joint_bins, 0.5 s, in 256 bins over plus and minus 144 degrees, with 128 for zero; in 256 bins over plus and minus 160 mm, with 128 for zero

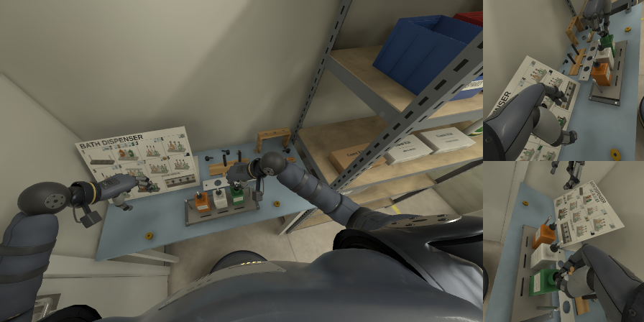R joints 13 31 -37 121 41 -71 -12, 404 -65 157, 4 2 -100, 50 87 4, 2, tips 16 34 124, 16 58 125, 7 45 63, -10 43 56, -22 42 51. L joints -4 44 5 125 63 -78 -21, 411 275 216, 0 0 -100, -71 71 0, 62, tips 15 -8 125, 24 -85 125, 6 -85 125, -10 -40 66, -21 -39 60. Torso joints 899. Base. Camera 120 -17 739, 56 -13 -82, -23 -97 0

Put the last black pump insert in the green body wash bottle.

128 128 128 128 128 128 128 19 127 115 131 126 141 132 128 128 128 128 128 128 128 128 128 128 128 128 128 128 128 128 163 128 128 128 128 128 128 128 128 128 128 128 128 128 128 128 128 128 128 128
